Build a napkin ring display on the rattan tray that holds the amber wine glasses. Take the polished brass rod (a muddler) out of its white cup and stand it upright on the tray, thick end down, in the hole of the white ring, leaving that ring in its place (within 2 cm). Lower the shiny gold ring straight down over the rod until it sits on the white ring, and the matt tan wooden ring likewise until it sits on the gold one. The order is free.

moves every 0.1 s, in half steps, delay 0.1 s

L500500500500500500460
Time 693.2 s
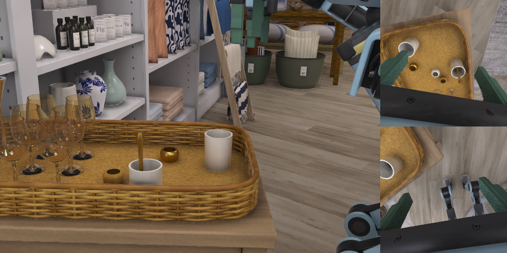C518 R545544570500600499544501590110e596509625 L526529479500600501457501410110e586490433

L496502498500498500460
L492506498498494499460
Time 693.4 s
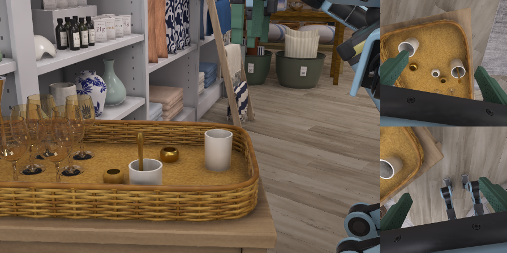C518 R545544570500600499544501590110e596509625 L526529479500600501457501410101e587490433

L481516498498486499461e484502506
L469524496499478497500e470510503
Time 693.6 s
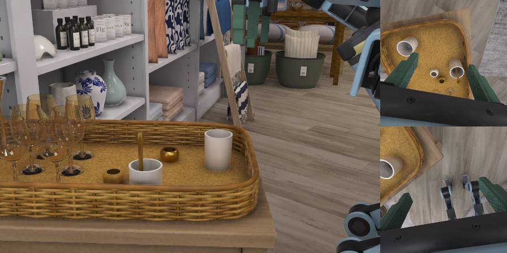C518 R545544570500600499544501590110e596509625 L525530478500600500460500408072e586490433

L456534495498468495500e461512508
L444542493499460493500
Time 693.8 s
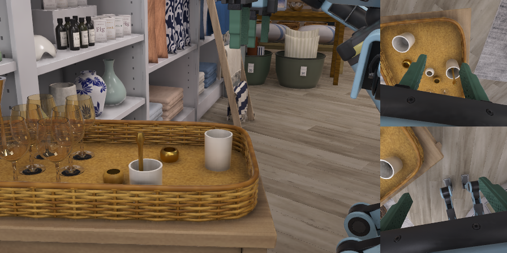C518 R545544570500600499544501590110e596509625 L521533478502600500470500405055e583491434

L433552492499452493500e446512521
L425558491499444493500e437520521
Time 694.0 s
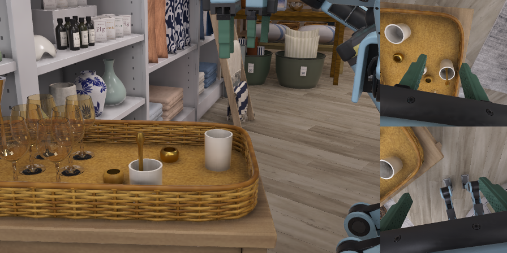C518 R545544570500600499544501590110e596509625 L514538477505600500486500401055e578492436

L421564489502442492500e435524525
L420564491502442492500e431534525
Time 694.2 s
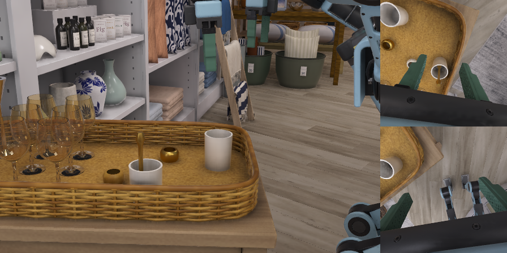C518 R545544570500600499544501590110e596509625 L508543476507600500502500400055e571494438

L419564493502440492500
L419564493504440491500
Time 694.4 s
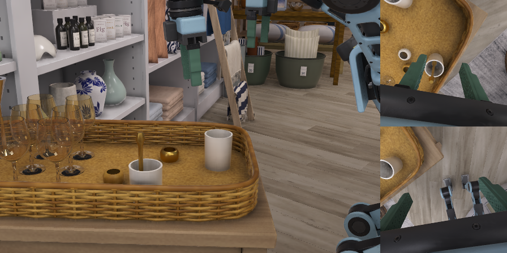C518 R545544570500600499544501590110e596509625 L497552475512599503530500405055e564497441

L424562493505444494500e439546526
L430556493504450495500e446550521
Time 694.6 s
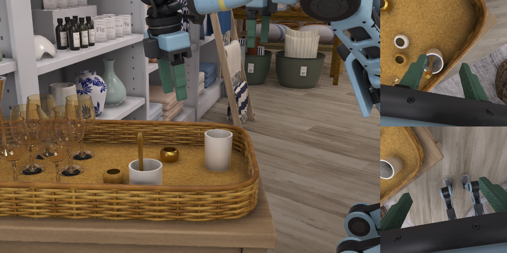C518 R545544570500600499544501590110e596509625 L489559473514599508550500414055e556501445

L441550494504458495500e455544521
L453540496505468498500e463540513
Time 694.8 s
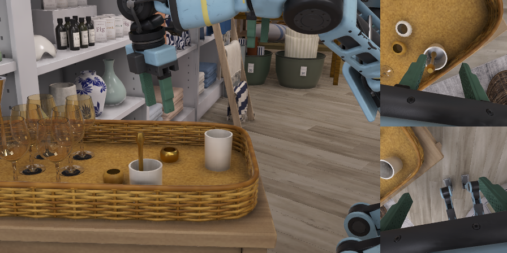C518 R545544570500600499544501590110e596509625 L481565472514598512565499424055e550507448

L468530498503478499500e477532507
L481522498503486499500
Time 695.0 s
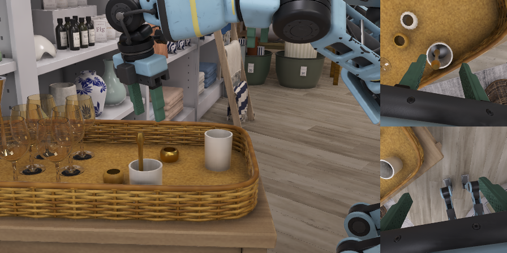C518 R545544570500600499544501590110e596509625 L478569472514598514572500430055e546511450

L491510500502492501500
L496504500
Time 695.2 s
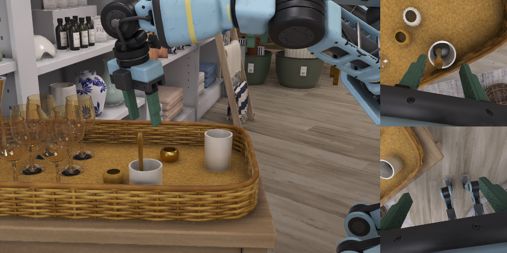C518 R545544570500600499544501590110e596509625 L475572472514598516576500435055e544514450

L500500500
hold
hold
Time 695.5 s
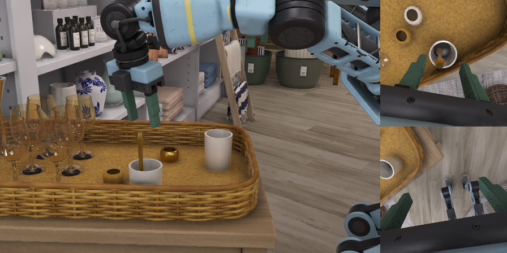C518 R545544570500600499544501590110e596509625 L475572472513598516577500436055e544514450

L496504498
L493512497
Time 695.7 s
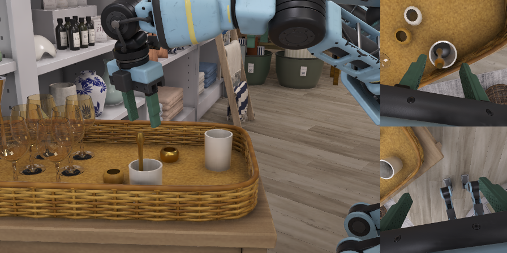C518 R545544570500600499544501590110e596509625 L475572472513598516576500436055e544514450

L491528496
L493544497
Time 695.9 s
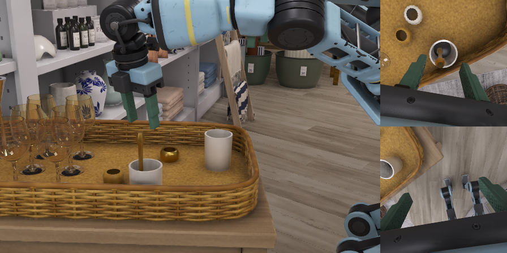C518 R545544570500600499544501590110e596509625 L475572471513598516576500436055e543515451

L495544497
L498534499500500500460
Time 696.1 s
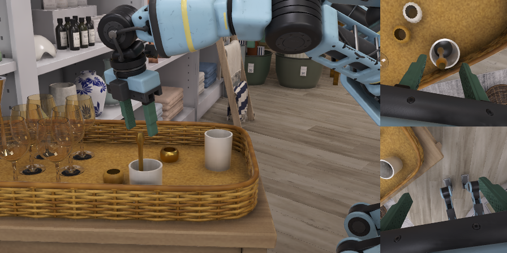C518 R545544570500600499544501590110e596509625 L474576471513598516576500435055e542517450

L500522500500500500460
L500512500500500500460
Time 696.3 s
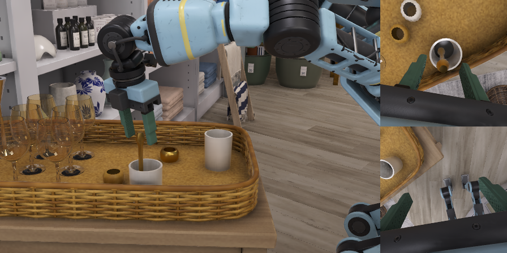C518 R545544570500600499544501590110e596509625 L473581471513598516576500435054e542518450

L500506500500500500461
hold
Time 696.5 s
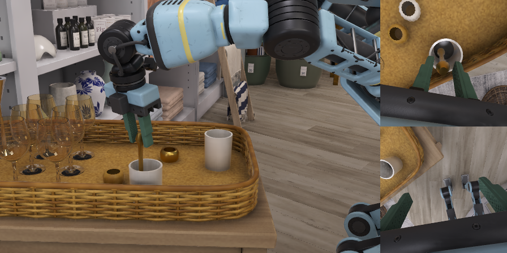C518 R545544570500600499544501590110e596509625 L473583471513598516576500435025e541519450

hold
hold
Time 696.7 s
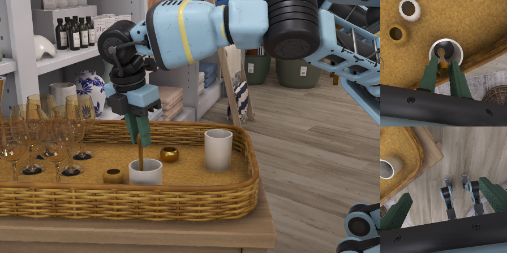C518 R545544570500600499544501590110e596509625 L473583471513598516576500435020e541519450

hold
L500490500
L500478500
L500456500
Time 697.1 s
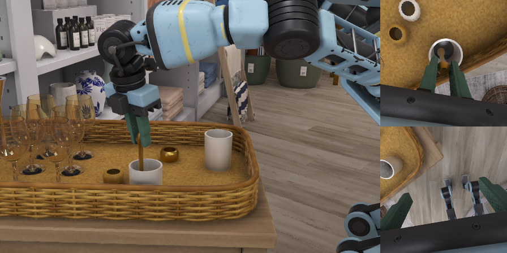C518 R545544570500600499544501590110e596509625 L474582471514598516576500435020e542519450

L500438500
L499424502
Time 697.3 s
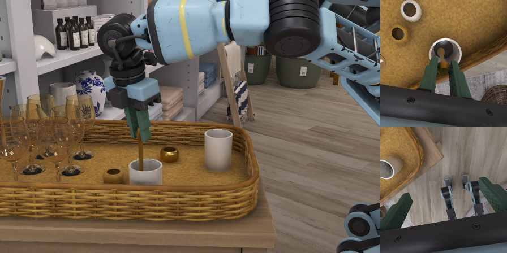C518 R545544570500600499544501590110e596509625 L474578471513598516576500435020e542517450

L499420502e500486513
L501432503
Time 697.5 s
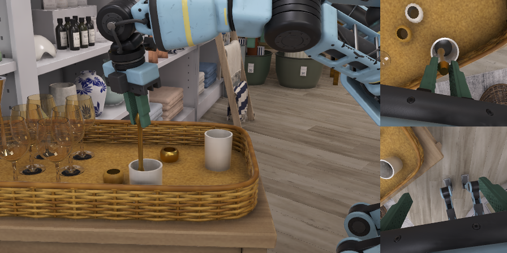C518 R545544570500600499544501590110e596509625 L473570471513598516576500436020e543515452

L499454506500498500500
L497476525500492500500
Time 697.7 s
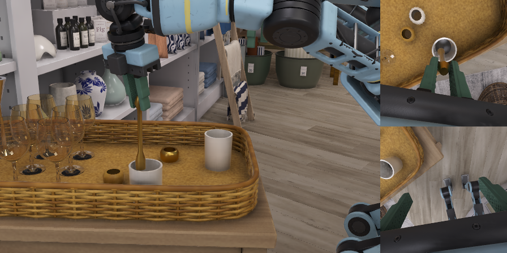C518 R545544570500600499544501590110e596509625 L473563471513598516576500435020e543514453

L494494546500486500500
L491512566500480500500e487506518
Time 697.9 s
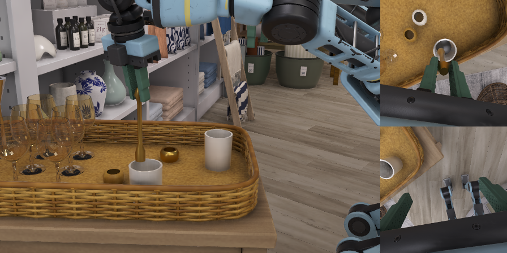C518 R545544570500600499544501590110e596509625 L473559473513598516578500438020e542512455

L488526581500476500500e482516518
L487538587500474500500e481518522
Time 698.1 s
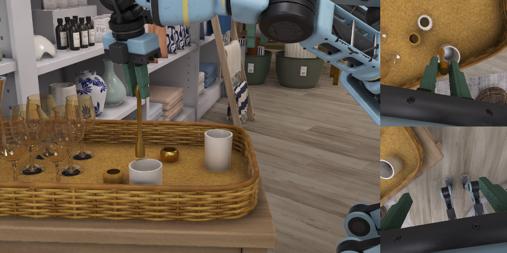C518 R545544570500600499544501590110e596509625 L472559478512598517581500441020e541513457

L488540585500474500500e481520522
L490536573502478501500e480522519
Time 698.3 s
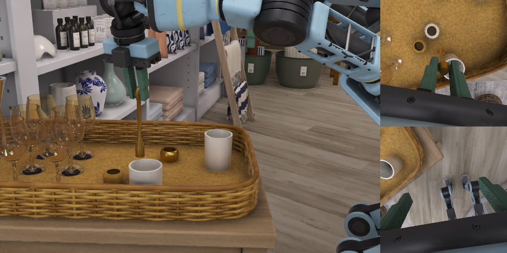C518 R545544570500600499544501590110e596509625 L471563487511598518586500450020e539515460

L491532556502482501500e486518515
L494524535500488500500e491516509
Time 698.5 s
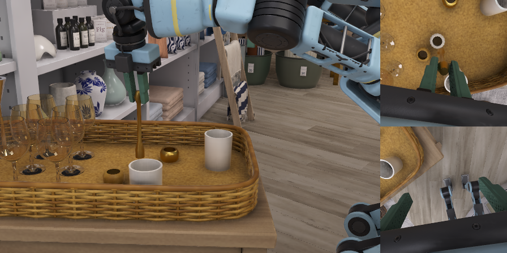C518 R545544570500600499544501590110e596509625 L469568498508598519592500460020e537517462

L498516519500494500500
L499508506
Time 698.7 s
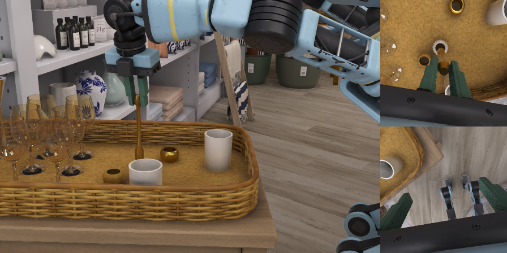C518 R545544570500600499544501590110e596509625 L468571502507598519593500464020e536519463

hold
L500500500
